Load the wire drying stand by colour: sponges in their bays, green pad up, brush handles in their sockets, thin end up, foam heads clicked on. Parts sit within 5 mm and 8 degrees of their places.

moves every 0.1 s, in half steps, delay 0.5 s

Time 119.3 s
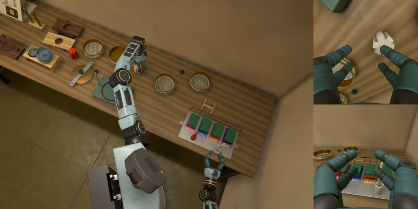C568 R593827307527500596596500473030t518477631i519523631m481523631r481477631e574794185 L485848458501600490468510594049t519533631i519467631m481467631r481533631e464774391

L499500497
hold
hold
L498514499
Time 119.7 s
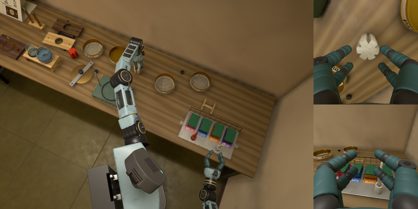C568 R593827307527500596596500473030t518477631i519523631m481523631r481477631e574794185 L481852464500600499473501596049t519533631i519467631m481467631r481533631e465777392

L496530500501502498500
L495550502
L495562502t500496500i500503500m500504500r500496500
L498560499t500493499i500510499m500510499r500490499
L499550497t500497500i500503500m500503500r500497500
L499530497t500492498i500512498m500512498r500489498
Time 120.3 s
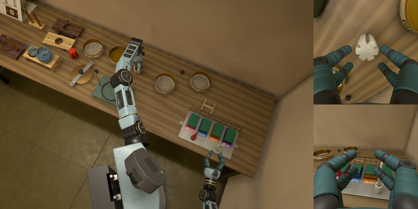C568 R593827307527500596596500473030t518477631i519523631m481523631r481477631e574794185 L481853464500600500472500596049t519533631i519467631m481467631r481533631e465777392

Lt500501500i500498500m500498500r500502500
Li500498501r500502501
Lt500496499i500506499m500506499r500494499
Lt500483495i500525492m500526492r500474492
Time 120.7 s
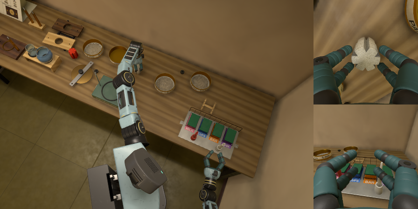C568 R593827307527500596596500473030t518477631i519523631m481523631r481477631e574794185 L481862465501600500473500596043t519529631i519470631m481470631r481530631e468783393

Lt500473489i500540481m500540481r500460481
Lt500471488i500543476m500543476r500457477
L499494497t499473488
L499480497
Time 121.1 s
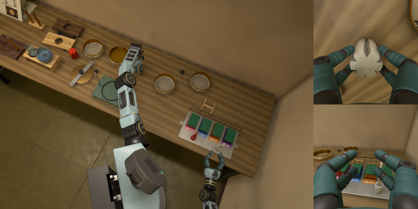C568 R593827306527500596596500473030t518477631i519523631m481523631r481477631e574794185 L481866464501600500473500596040t519528631i519472631m481473631r481529630e470786393

L499460497t499474489
L497440497
L498432495
L498446495
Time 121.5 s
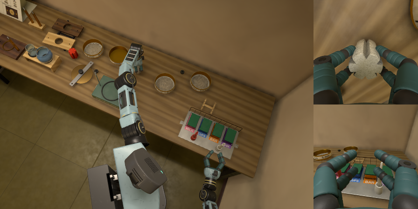C568 R593827307527500596596500473030t518477631i519523631m481523631r481477631e574794185 L481867465500600500473500596032t520523629i519476630m481476630r481525630e470786393

hold
hold
hold
hold
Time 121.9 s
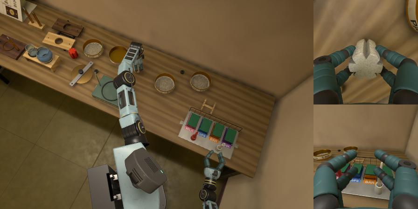C568 R593827307527500596596500473030t518477631i519523631m481523631r481477631e574794185 L481862465500600500473500596031t520523629i519476630m481476630r481524630e468782393

L499498497
hold
hold
R505488489497500501500 L499480497
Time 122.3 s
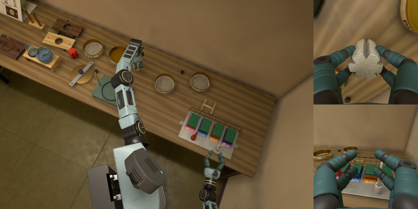C568 R593827307527500596596500473030t518477631i519523631m481523631r481477631e574794185 L481855465500600500473500596031t520523629i519476630m481476630r481524630e466778392

R516474481492500503500 L503460495500502500500
R530454468485500504500 L515434483500510500500
R540438457480500506500 L527416466500520500500
R553426443472500507500 L543416450500532500500e462440478
R562418434470500508500 L555428438500540500500
R570418429467500509500 L561446429500546500500
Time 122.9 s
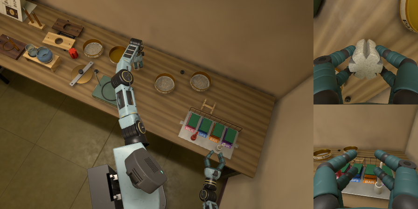C568 R594826306527501596596500473030t518477631i519523631m481523631r481477631e574793184 L481854465500600500473500596031t520523629i519476630m481476630r481524630e466778392

R577422425466500511500 L565460426500548500500
R581430421465500510500 L566470425498550499500
R583438417465500510500 L567478423498550499500
R584444413465500510500 L567482423498550499500
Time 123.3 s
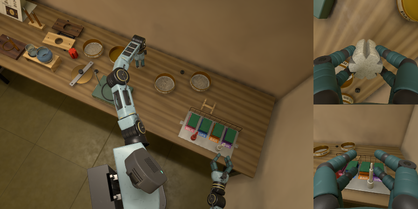C568 R601817299526513595596500473030t518477631i519523631m481523631r481477631e571784177 L486842460500600500485500599031t520523629i519476630m481476630r481524630e462770390

R583452415466500511500 L566486425498550499500
R579462420470500508500 L566488425498550499500
R570472429472500507500 L566490425498550499500
R555482444478500505500 L566490425498548499500
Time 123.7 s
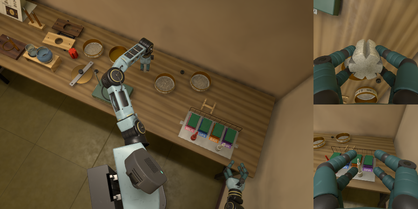C568 R614805287525533591596500474030t518477631i519523631m481523631r481477631e566776170 L497835448499600501512499599031t520523629i519476630m481476630r481524630e457762386

R539488459485502504500 L566490425498548499500
R523494475490502502500 L565488426498548499500i501542476m501542475r501459477
L565488426498550499500
L565488426499550497500
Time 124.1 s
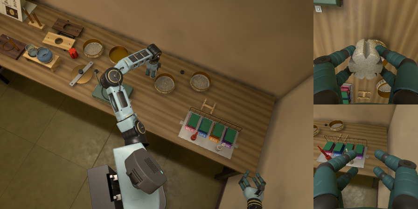C568 R628798274522551583597500474030t518477631i519523631m481523631r481477631e565773169 L508833436499600500540500592031t520523629i519476630m481476630r481524630e455759384

R499498497500500500500 L566488425499550497500
L566488425499548497500i501542476m501542475r501459477e524530520
L566490425498548499500i501542476m501542475r501459477e528540524
L565490426500548500500t498474490i501542476m501542475r501459477
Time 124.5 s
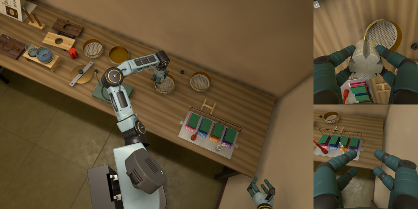C568 R635796267522558578596500474030t518477631i519523631m481523631r481477631e567771172 L520831424499600500564500577031t520523629i519476630m481476630r481524630e456759384

L565490426500548500500i501542476m501542475r501459477
L565488426498548499500i501542476m501542475r501459477
L565488426498550499500i501541476m501542475r501459477
L565488426499550497500i501541476m501542475r501459477
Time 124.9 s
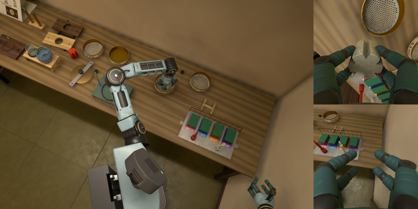C568 R635796267522559578596500473030t518477631i519523631m481523631r481477631e567771172 L531830412500600500583500556031t520523629i519476630m481476630r481524630e459761386

L565490426499548497500i501541476m501542475r501459477
L565490426499548497500i501541476m501542475r501459477
L565490426500548500500i501541477m501542475r501459477e604606495
L566488425500548500500i501541477m501542475r501459477e602568490
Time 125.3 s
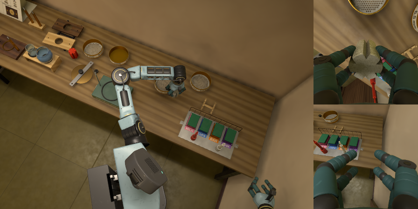C568 R635796267522559578596500473030t518477631i519523631m481523631r481477631e567771172 L542828400499600500595501531032t519524630i519476630m481476630r481524630e465769391

L567488423500550500500i501541477m501542475r501459477e599538486
L567488423500550500500i501541477m501542475r501459477e591518485
L566488425500550500500i501541477m501542475r501459477e587502483
L565488426501548498500i501541477m501542475r501459477e584492481
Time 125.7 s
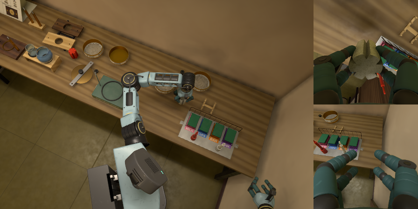C568 R635796267522559578596500473030t518477631i519523631m481523631r481477631e567771172 L553827388500600499600500503032t519524630i519476630m481476630r481524630e477788394

L565488426501548498500i501541477m501542475r501459477e580482480
L565490426499548497500i501541477m501542475r501459477e577480476
L565488426498550499500i501541477m501542475r501459477e576470474
L565490426498550499500i501541477m501542475r501459477e573468470
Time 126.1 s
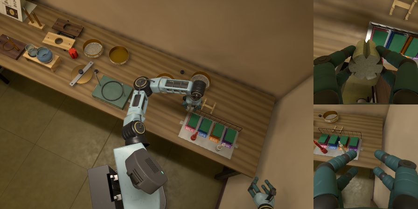C568 R635796267522559578596500473030t518477631i519523631m481523631r481477631e567771172 L564825376499600500597501475032t519524630i519476630m481476630r481524630e493797392

L564488428500548500500i501541477m501542475r502459477e573462466
L564488428501548498500t499474490i502541477m501542475r502459477e570458462
L562488427499548497500i502541477m501542475r502459477e568456459
L563490426499548497500i502541477m501542475r502459477e568458452
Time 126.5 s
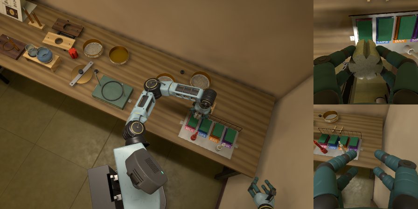C568 R635796267522559578596500473030t518477631i519523631m481523631r481477631e567771172 L574824366499600500588501452032t519524630i519476630m481476630r481524630e507795389

L565490426499548497500i502541477m502542475r502459477e567470445
L564492428499548497500i502541477m502542475r502459477e571480438
L564494428499550497500i502541477m502542475r502459478e565486431
L561496429499548497500i502541477m502542475r502459478
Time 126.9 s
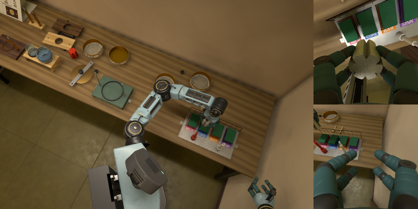C568 R635796267522559578596500473030t518477631i519523631m481523631r481477631e567771172 L587822352499600500569501427032t519524630i519476630m481476630r481524630e519789384

L561500431498546499500i502541477m502542475r502459477
L554504437498542499500i502541477m502542475r502459477
L548510445498538499500i502541477m502542475r502459477
L535520459499528497500i502541477m502542474r502459477
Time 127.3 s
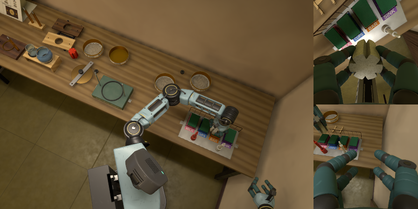C568 R635796267522558578596500473030t518477631i519523631m481523631r481477631e567771172 L598820340499600500546501411032t519524630i519476630m481476630r481524630e530783375

L524526472499518497500i502541477m502542474r502459477
L511522485501510498500i502541477m502542475r502459477
Li502541477m502542475r502459477
Li502541477m502542475r502459477
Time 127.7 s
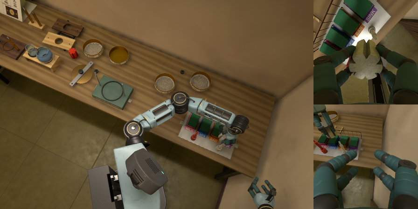C568 R635796267522558578596500473030t518477631i519523631m481523631r481477631e567771172 L608820329499600500521500402032t519524630i519476630m481476630r481524630e540781363

Li502541477m502542475r502459477
L497498501498500499500i502541477m502542475r502459477
Li502541477m502542475r502459477
Li502541477m502542475r502459477
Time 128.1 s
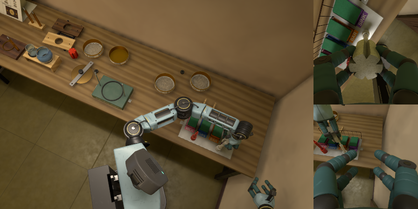C568 R635796267521558578596500473030t518477631i519523631m481523631r481477631e567771172 L613824325499600500511500401032t519524630i519476630m481477630r481524630e544782357

Li502541477m502542475r502459477
R497498503 L494500504i502541477m502542474r502459477
Li502541477m502542474r502459477
Li502541477m502542474r502459477
Li502541477m502542474r502459477
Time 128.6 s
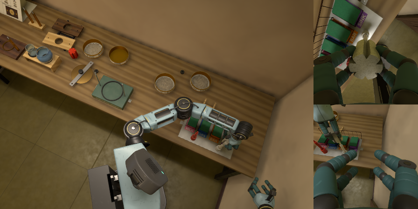C568 R635796267521558578596500473030t518477631i519523631m481523631r481477631e567771172 L613824325500600500510500401032t519524630i519476630m481477630r481524630e544782356

Li502541477m502542474r502459477
Li502541477m502542474r502459477
Li502541477m502542474r502459477
L497502501i502541477m502542474r502459477
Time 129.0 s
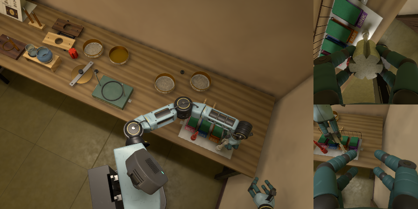C568 R635796267521558578596500473030t518477631i519523631m481523631r481477631e567771172 L613824325500600500510500400032t519524630i519476630m481477630r481524630e544782357

L499510502501500503500i502541477m502542474r502459477
L499518502i502541477m502542474r502459477
L499522502i502541477m502542474r502459477
L497522501i502541477m502542474r502459477
L497522501i502541477m502542474r502459477
L496516500i502541477m502542474r502459477
L496510500i502541477m502542474r502459477
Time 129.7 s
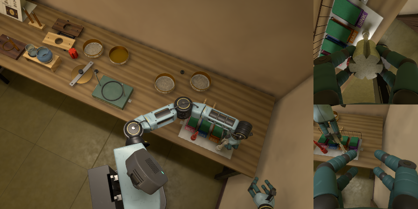C568 R635796267521558578596500473030t518477631i519523631m481523631r481477631e567771172 L613825325499600500510500401032t519524630i519476630m481477630r481524630e544782357

Li502541477m502542474r502459477
L497500501i502541477m502542474r502459477
Li502541477m502542474r502459477
Li502541477m502542474r502459477
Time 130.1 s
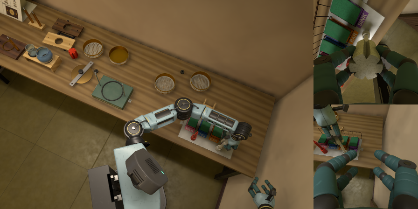C568 R635796267521558578596500474030t518477631i519523631m481523631r481477631e567771172 L613829325498600500510500401032t519524630i519476630m481477630r481524630e544784356

L497500501i502541477m502542474r502459477
L497506501i502541477m502542474r502459477
L497514501i502541477m502542474r502459477
L496522500i502541477m502542474r502459477
L496526500i502541477m502542474r502459477
R497500503 L497532501i502541477m502542474r502459477
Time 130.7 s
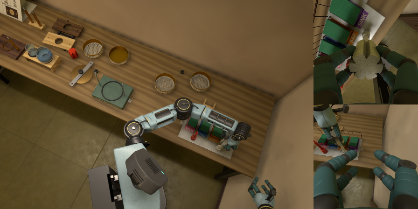C568 R635796267521558578596500473030t518477631i519523631m481523631r481477631e567771172 L613830325498600500510500401032t519524630i519476630m481477630r481524630e544785357

L499532502i502541477m502542474r502459477
L497534503i502541477m502542474r502459477
L497538503t499473488m500541477
L498536504
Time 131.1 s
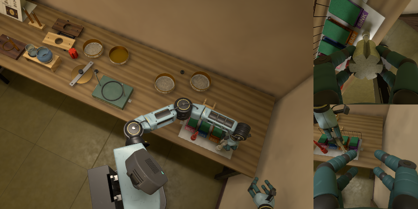C568 R635796267522558578596500473030t518477631i519523631m481523631r481477631e567771172 L613832325499600500510500401032t519524630i519476630m481477630r481525630e544785357

hold
hold
L498510504
R501500503 L499502502
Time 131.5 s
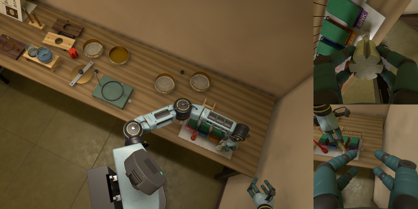C568 R634796267522558578596500473030t518477631i519523631m481523631r481477631e567771172 L612835325499600500510500401031t519524630i519476630m481477630r481525630e544786357

L499494502
L499488502
hold
L496492500
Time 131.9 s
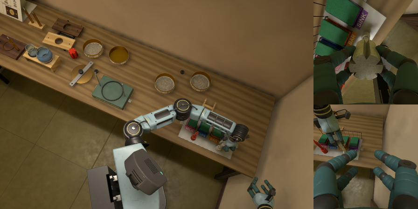C568 R634796267522558578596500473030t518477631i519523631m481523631r481477631e567771172 L612836325499600500510500401031t520523629i519476630m481477630r481525630e544787357

L496502500
L497510501t499479492i500533485m500533485r500467485
Lt500493498i500512497m500512497r500488497
Lt500501500i500499500m500499500r500501500
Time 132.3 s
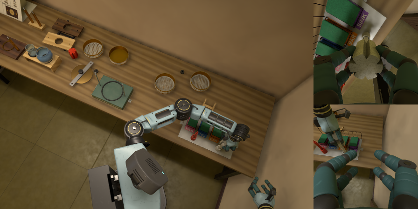C568 R635797267521559578596500474030t518477631i519523631m481523631r481477631e567771172 L613835325498600500510500401031t520523629i519476630m481477630r481525630e544787357

Lt500503500i500497500m500497500r500503500
Lt500505500i500496500m500496500r500504500
Lt499507501i500494500m500493500r500506500
Lt499508501i500493500m500492500r500507500
